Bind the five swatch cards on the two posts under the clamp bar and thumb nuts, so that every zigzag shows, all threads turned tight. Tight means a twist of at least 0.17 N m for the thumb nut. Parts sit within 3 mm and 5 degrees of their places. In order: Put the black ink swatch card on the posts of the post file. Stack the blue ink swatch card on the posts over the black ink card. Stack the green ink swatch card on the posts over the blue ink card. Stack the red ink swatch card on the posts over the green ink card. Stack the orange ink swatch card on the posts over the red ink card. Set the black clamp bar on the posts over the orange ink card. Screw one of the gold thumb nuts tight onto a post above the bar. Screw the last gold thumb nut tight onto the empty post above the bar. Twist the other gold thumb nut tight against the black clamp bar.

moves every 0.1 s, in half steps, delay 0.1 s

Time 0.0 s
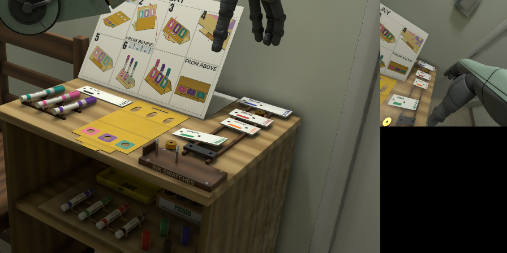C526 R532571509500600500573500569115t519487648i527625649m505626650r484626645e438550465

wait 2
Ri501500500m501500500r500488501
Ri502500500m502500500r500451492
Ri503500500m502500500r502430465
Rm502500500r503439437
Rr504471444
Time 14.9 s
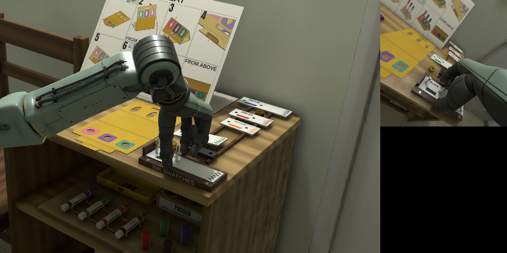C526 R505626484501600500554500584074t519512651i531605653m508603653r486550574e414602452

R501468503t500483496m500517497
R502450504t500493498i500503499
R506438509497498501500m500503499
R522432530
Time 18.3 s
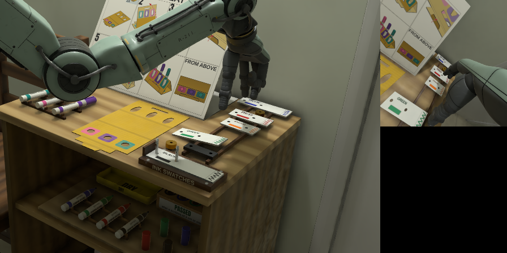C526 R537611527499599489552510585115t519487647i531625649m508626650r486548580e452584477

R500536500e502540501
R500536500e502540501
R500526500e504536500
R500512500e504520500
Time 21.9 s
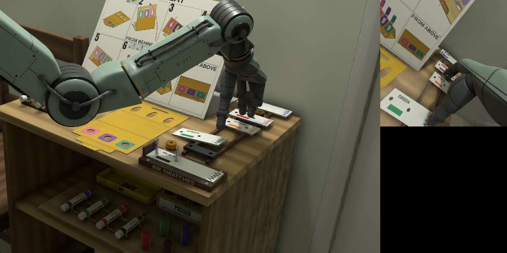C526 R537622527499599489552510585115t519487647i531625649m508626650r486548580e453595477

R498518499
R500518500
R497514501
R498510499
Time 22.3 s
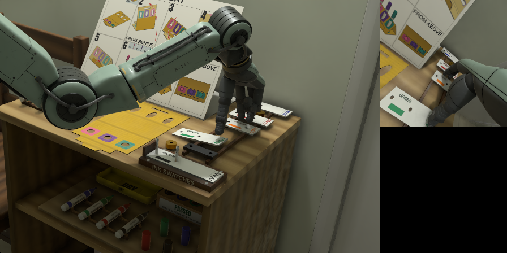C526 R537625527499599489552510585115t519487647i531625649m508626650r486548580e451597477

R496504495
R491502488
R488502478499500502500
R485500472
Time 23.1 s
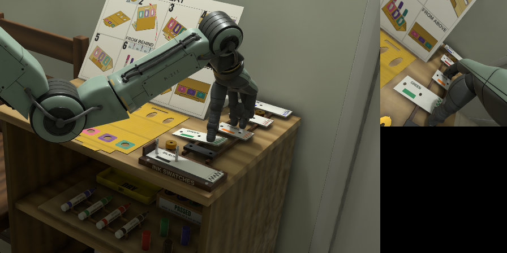C526 R531626519499599489552510585115t519487647i531625649m508626650r486548580e447602472

R495490492
R504484505
R515486526i500501500
R526494545
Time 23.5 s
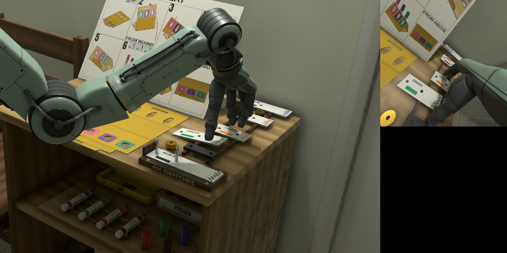C526 R531624518498599489552510585115t519487647i531624650m508626650r486548580e447602472

R536498560
R544498570
R544498570
R538500564
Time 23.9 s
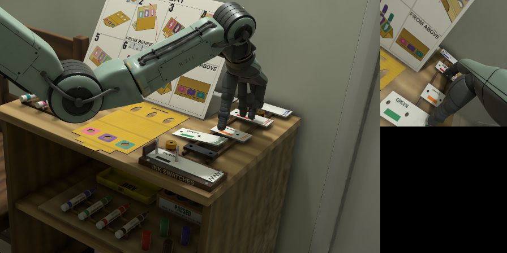C526 R539623531497599488552512585115t519487648i531625649m508626650r486548580e453594479

R529506548
R519512533
R511512516
R504510505
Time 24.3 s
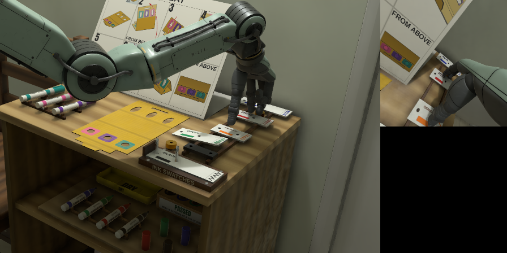C526 R545625541497599488552511585115t519487648i531625649m508626650r486548580e459585485

R497508493
R493502489
R488502481
R487502475
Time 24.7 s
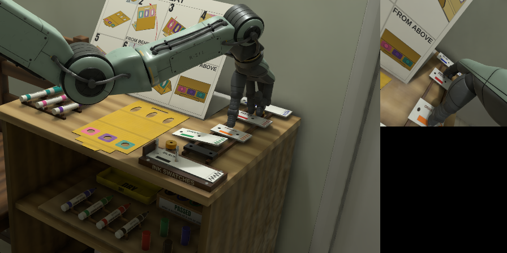C526 R544626540498599489552510585115t519487648i531626649m508626650r486548580e458587484

R484502473
R482500472
R484500476
R490500482i500498501
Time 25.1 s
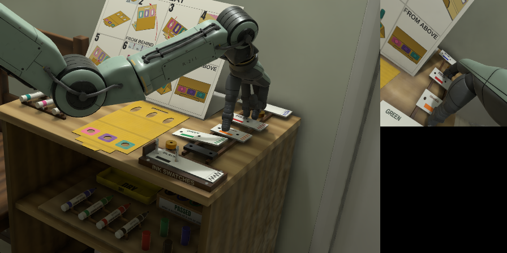C526 R540626534499599489552510585115t519487648i531626649m508626650r486548580e455592481

R496496495500500500500
R505492510
R515492526503500499500
R521496539i500502499
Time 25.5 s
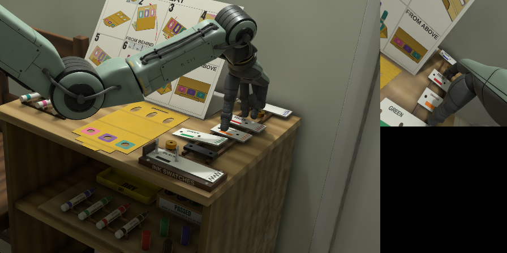C526 R540625534499599490552509585115t519487647i530623650m508626650r486548580e454593480

R526500549504500498500
R531498559505500496500
R533498568508500495500
R537498570508500495500
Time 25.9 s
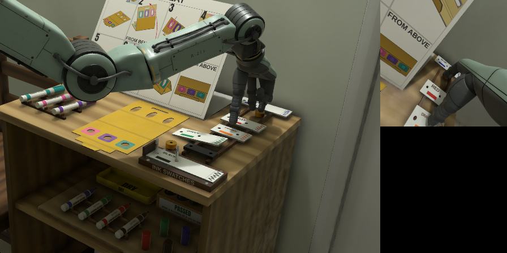C526 R547625545500600492552506585115t519487648i530621651m508626650r486548580e458586485

R535500564505500496500
R529500556
R521506541
R514512527
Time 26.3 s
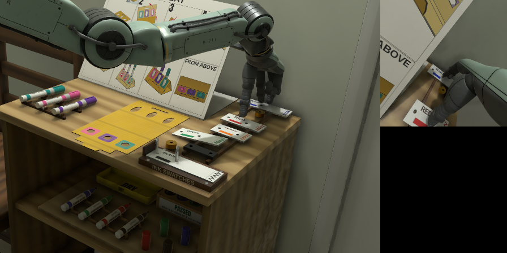C526 R553625559501600495552504585115t519487648i530621651m508626650r486548580e464571493

R509512512
R504510505
R500510500
R495508492m499503499
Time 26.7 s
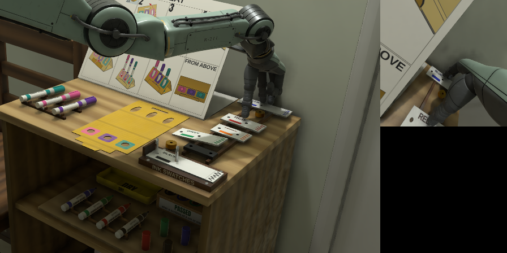C526 R555627561503600496552502585115t519487648i530621651m509624650r486548580e466566495

R489504484i501505498m499503499
R485502474i501506498
R481502470
R481502470i501506498m500499500
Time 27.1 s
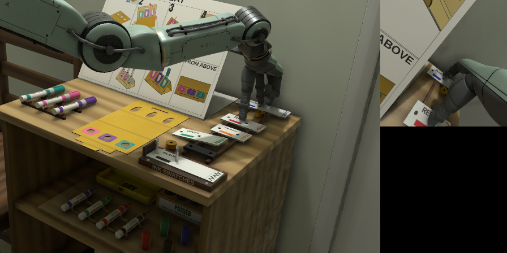C526 R553627557503600496552502585115t519487648i531623650m508627649r486548580e464573492

R485502474
R490500482m501498501
R495492492m501498501
R500482500i500498501m501498501
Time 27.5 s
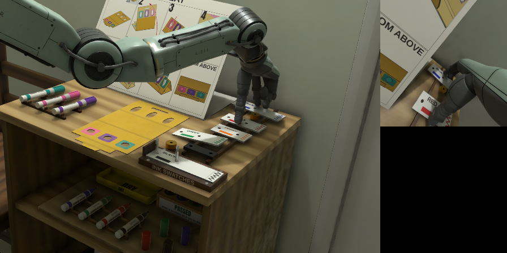C526 R550627553502600496552502585115t519487647i531628648m508627649r486548580e460580489

R502484504m500499500
Ri499498501
hold
hold
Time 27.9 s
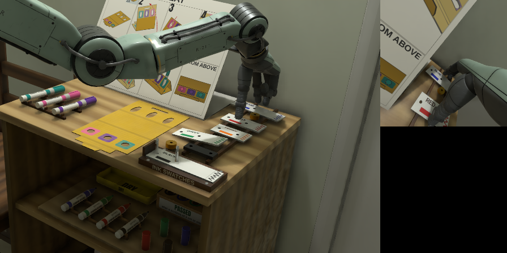C526 R550625553502600495552503585115t519487648i531626649m508625650r486548580e461579489

R501500503500502500500t500501500i500499500m500498500
R501500506t500505501i500496500m500495500
R502500508500502500500t500508501i500493500m500492500
R504500509503502499500t500510501i501493499m500490500
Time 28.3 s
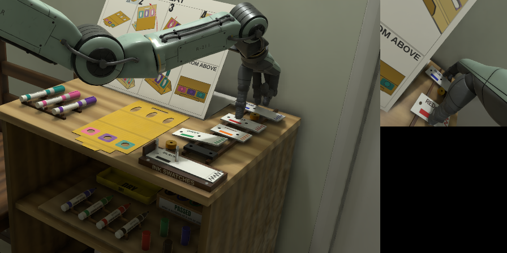C526 R550625554502600495553503585111t520490648i530618651m508622650r486548580e461579490

R504500509503504499500t500511500i501494498m500489500
R502502508t500511500i500493499m500489500
R502500508500502500500t500511500i500492500m500489500
R502500508502502501500t500510500i500490500m500489500
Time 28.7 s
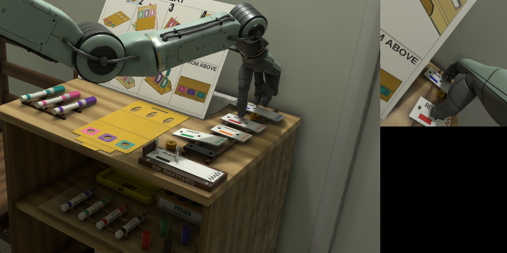C526 R551625556502600496555502584086t520504649i531610650m508608650r486548580e461578491

R504500509502502501500t500511500i500489500m500489500
R503502507500502500500t500510500i500489500m500489500
R502500508500504500500t500510500i500489500m500489500
R502502508t500510500i500489500m500494500
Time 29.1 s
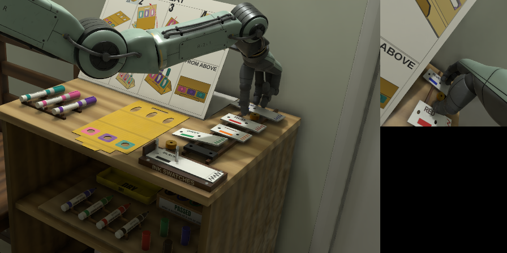C526 R551625557501600497556502583060t520516649i531597650m508595650r486548580e462576492

R505500508503502499500t500508500i500495500m500495500
R505500508503502499500t500502500i500495500m500496500
R503500507500504500500t500498500i500500501m500499500
R502500508t500502500i500497500m500498500r500501499
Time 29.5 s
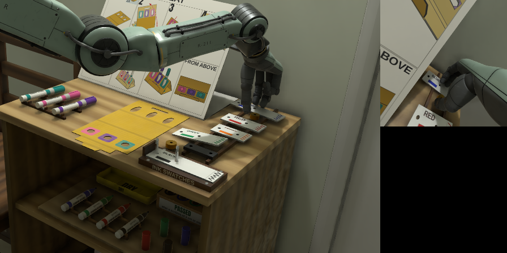C526 R552626559501600498558501581045t520524649i531588650m508588650r486548580e462575493

R502502508502502501500t500501500i500499500r500501500
R502502508t500502500i500497500
R503502507500502500500t500501500i500499500
R504500509501504498500i500500499
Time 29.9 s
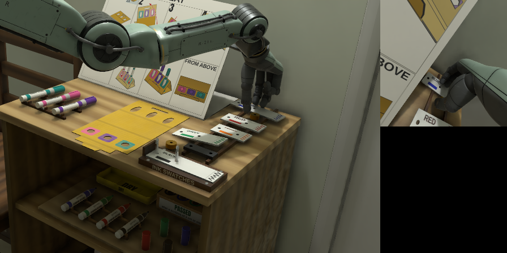C526 R553626561500600498559501580043t520525649i531586650m508586650r486549580e463573494

R502500508i500501500
R502500508502502501500i500501500
R504500509502502501500
R504500509
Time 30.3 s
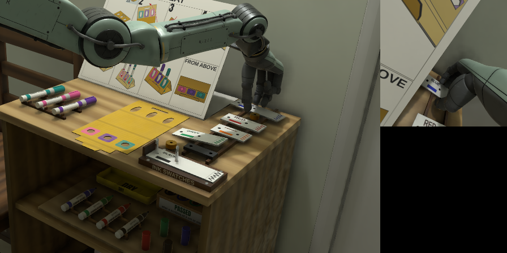C526 R553626563500600499561500579042t520525649i531587650m508586650r486549580e463572495

R502502508500504500500
R503500507
R502504504
R502506501
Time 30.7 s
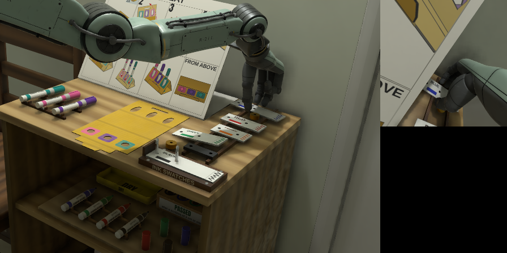C526 R554626565500600499563500578042t520525649i531587650m508586650r486549580e464569496

R500508500
R498508499
hold
R500500500
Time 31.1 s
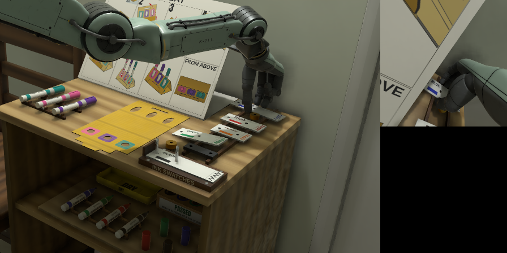C526 R554628565500600500563500578042t520525649i531587650m508586650r486549580e464569496

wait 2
Rt500504500i500497500m500497500
Rt500506500i500495500m500495500
Ri500495500m500495500
Rt500505500i500495500m500495500
